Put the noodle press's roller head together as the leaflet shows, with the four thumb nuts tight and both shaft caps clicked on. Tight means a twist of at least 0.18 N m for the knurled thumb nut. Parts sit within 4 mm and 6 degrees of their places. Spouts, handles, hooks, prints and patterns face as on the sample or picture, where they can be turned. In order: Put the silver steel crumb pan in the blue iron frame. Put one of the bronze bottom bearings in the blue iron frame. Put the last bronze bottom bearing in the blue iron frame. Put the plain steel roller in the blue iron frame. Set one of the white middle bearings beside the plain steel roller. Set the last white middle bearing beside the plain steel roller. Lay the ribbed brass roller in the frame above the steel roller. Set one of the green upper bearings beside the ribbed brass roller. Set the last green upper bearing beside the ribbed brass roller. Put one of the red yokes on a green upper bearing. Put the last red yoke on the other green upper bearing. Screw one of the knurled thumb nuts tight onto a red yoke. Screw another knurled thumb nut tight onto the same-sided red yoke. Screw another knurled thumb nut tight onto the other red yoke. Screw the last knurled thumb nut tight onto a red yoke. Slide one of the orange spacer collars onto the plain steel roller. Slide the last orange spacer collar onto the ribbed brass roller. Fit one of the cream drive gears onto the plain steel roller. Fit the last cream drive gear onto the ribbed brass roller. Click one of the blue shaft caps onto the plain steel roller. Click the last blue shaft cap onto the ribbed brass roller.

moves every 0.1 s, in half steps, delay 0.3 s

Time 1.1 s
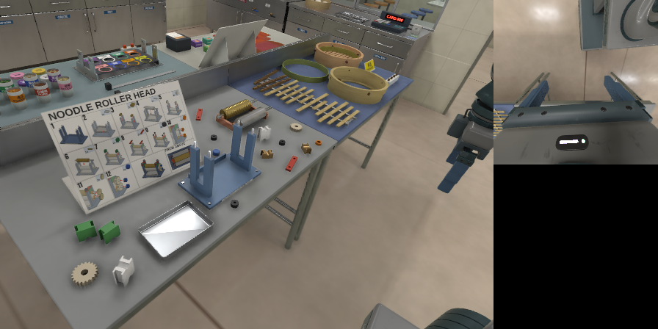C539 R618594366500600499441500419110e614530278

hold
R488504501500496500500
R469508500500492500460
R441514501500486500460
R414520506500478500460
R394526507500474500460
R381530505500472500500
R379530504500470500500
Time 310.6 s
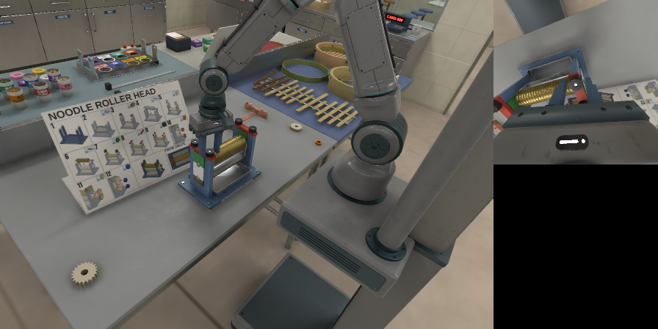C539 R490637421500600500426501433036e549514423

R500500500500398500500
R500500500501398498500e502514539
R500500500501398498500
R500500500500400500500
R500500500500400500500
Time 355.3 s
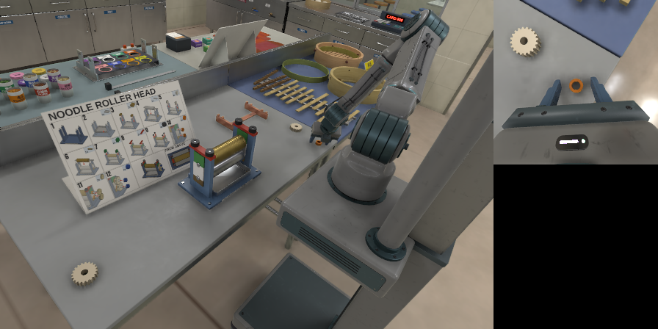C539 R600681516504587549600500492058e635550476

R500500500500500500474
hold
hold
R498484499
R499464497496502504500
R491444491481506515500
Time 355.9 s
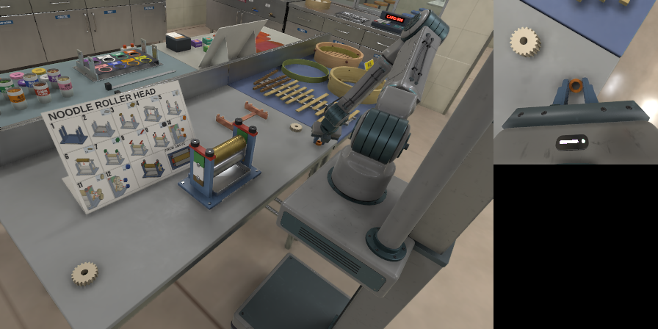C539 R600681516504587549600500492025e635550476

R480434486469508525500
R464448482469510525500
R454468479473508522500
R450480479475508519500
R452482480476508517500
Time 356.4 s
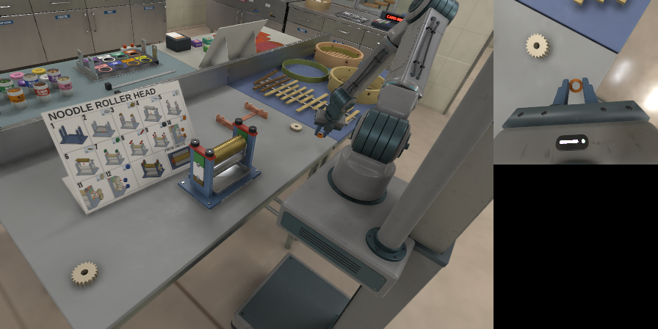C539 R598669513495593536598511486025e628536468

R438480476472508520500e365480497
R421480467463510524500e378494497
R408482456453514526500
R397482450444514526500
R391480445440514526500
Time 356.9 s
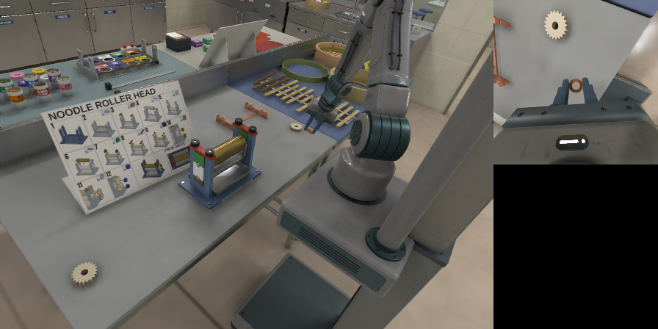C539 R580662506476597509592526471025e591525466

R388480446437514522500
R387478445436514519500
R386478447435512518500
R393478446436510517500e476552539
R414482439440506512500
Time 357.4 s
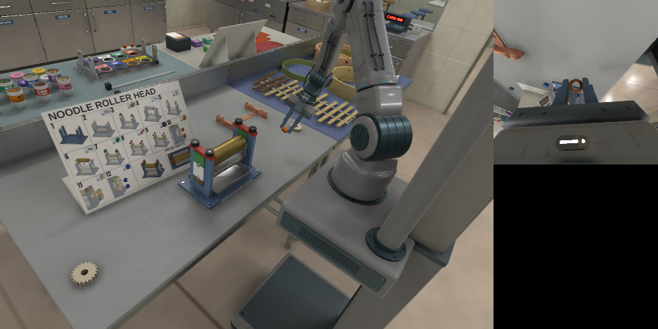C539 R554657494456584469582523447025e576530469

R438488437451504509500
R456494449470504507500
R473496469487502504500
R488498483
hold
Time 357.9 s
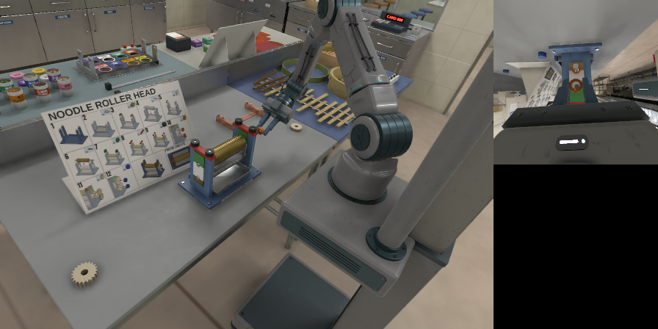C539 R529653478444551435576500435025e568543478

hold
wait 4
R497500496498500499504
R493500492
R491500491
R492500489
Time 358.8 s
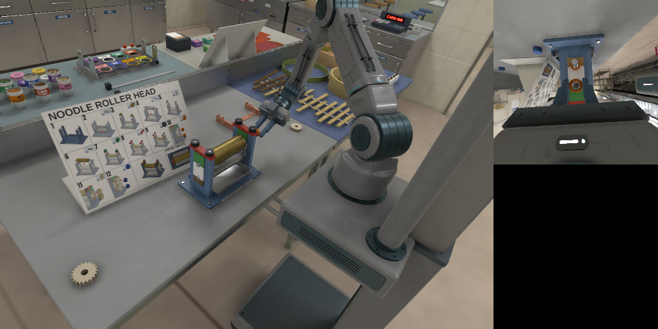C539 R528652476444550434576499435025e568543478

R489500486
R487500482
R479500476
R473498469
R475498469
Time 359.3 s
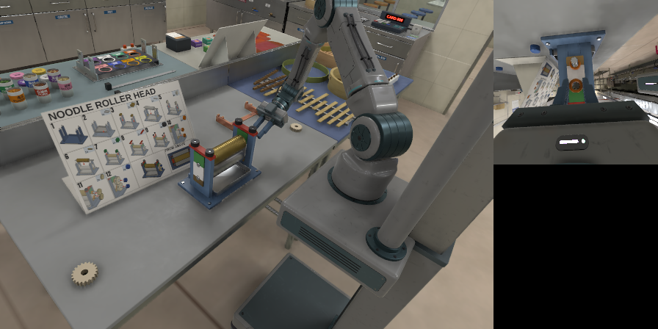C539 R525652473444550434576499435025e566543477

R481500479
R490500488
hold
hold
R500500500500500500512
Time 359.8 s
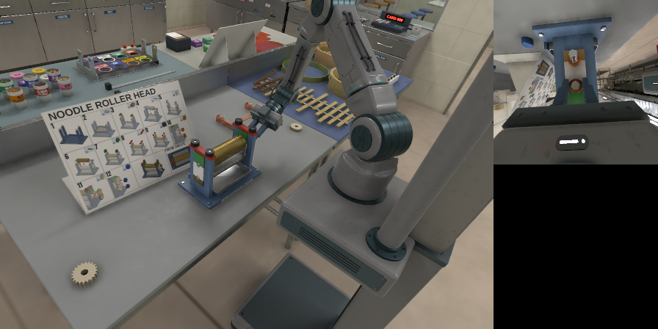C539 R519652466444550434576499435025e563541474

hold
hold
hold
hold
hold
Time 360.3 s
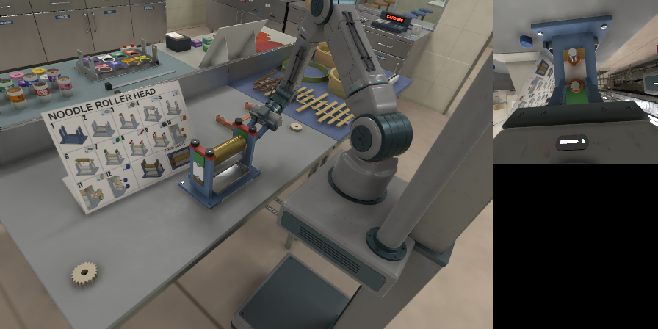C539 R519652466444550434576499435037e563541474

R512500515
R525500531
R536500540
R542500550504500497540
R554504566519500485540
R568512582538500470528
R577516595549500460500e495456462
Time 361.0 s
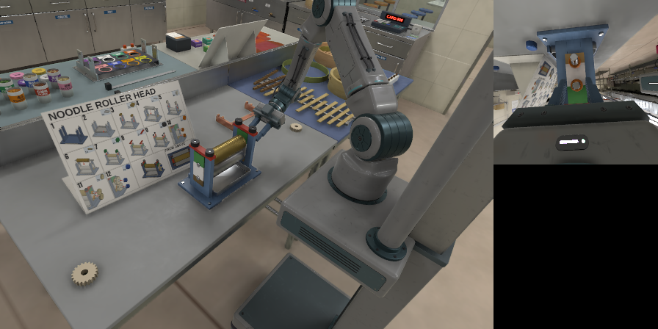C539 R524652472444550434576499435037e565542476

R583518607556498456500e488462462
R586518613557498455500e478472464
R586516613557500453500e469482469
R586514613557500453500
R587514616557498455500e442512477
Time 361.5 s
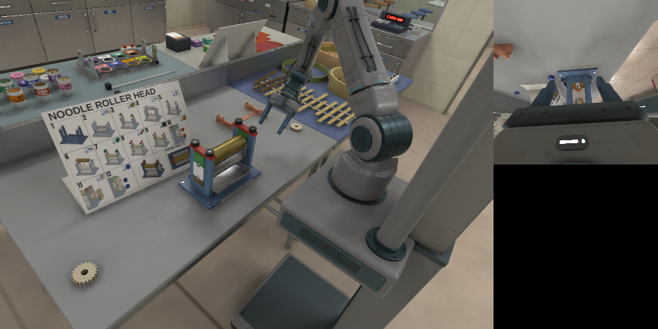C539 R546656498466586461576500435080e564534468

R587516616556498452500e415538482
R584518612556498452500e410554488
R573528595554498456500
R560542573547500461500
R535544542531500473500
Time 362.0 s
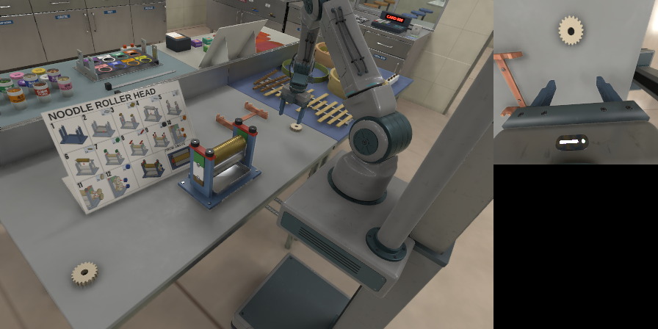C539 R568660525504600504576500436080e552536464

R511540514519500485500
R504524502
hold
hold
hold
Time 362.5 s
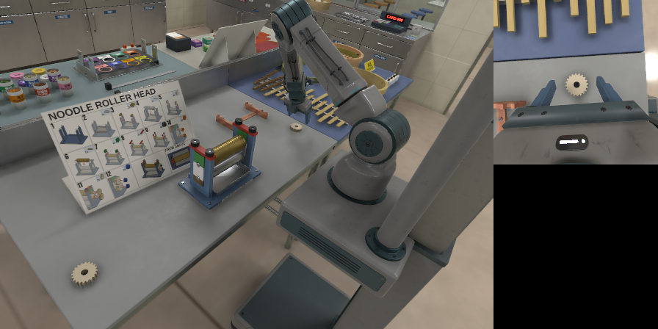C539 R580669541532587537577499436080e536553465

hold
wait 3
R500510500
R500524500500498500500
R500534500
R500538500
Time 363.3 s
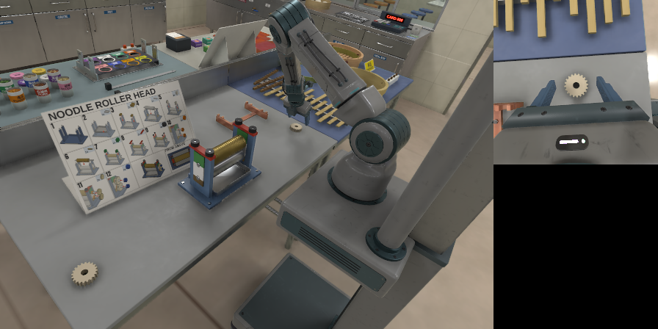C539 R580670541533586538577499436080e536554465

R500532500
R500524500
R500512500
hold
hold
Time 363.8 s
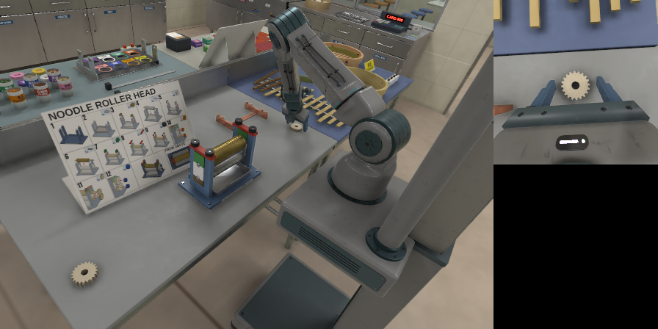C539 R580680541533587538577499437080e536560470

R500500500500500500460
R500500500500500500460
R500500500500500500460
R500500500500500500490
R500500500500500500490
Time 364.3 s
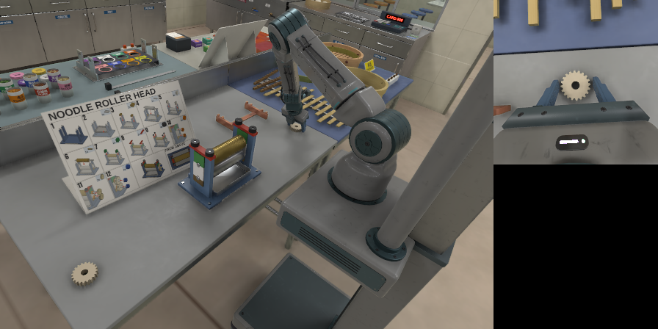C539 R580680541533587538577499437050e537560470

R500500500500500500490
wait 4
R500482500499500502500
R496464496496500504500
R480456472480500517500
R458460445464500531500e564422499
R439472417452502541500e576426505
R424486399446502544500e572448509
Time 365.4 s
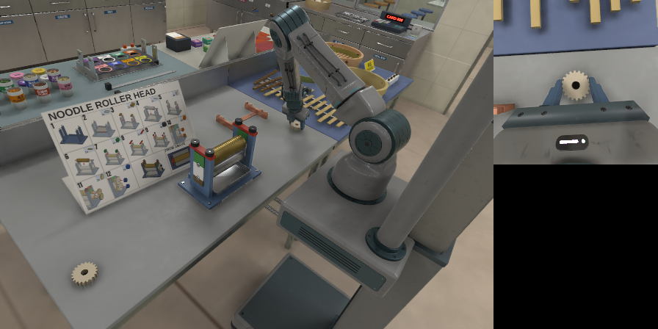C539 R580676541531588537577499437050e537557469

R416492390443500547500
R415492390440500548500
R415490390440500548500
R415490390443500547500
R416488390443502547500e540530540
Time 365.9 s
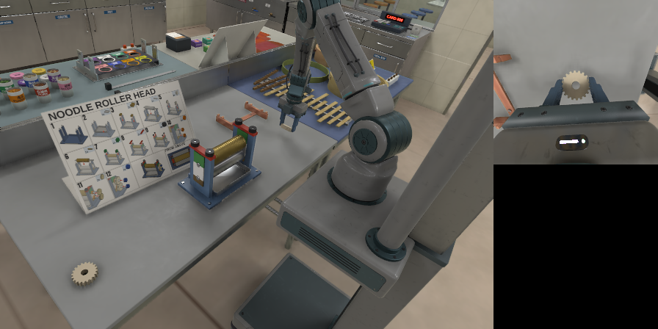C539 R561670516492599491577500436050e557541471

R417486393441502546500e536542545
R425486404447500543500
R433488419454500537500
R451492442469500525500
R470496462485500512500
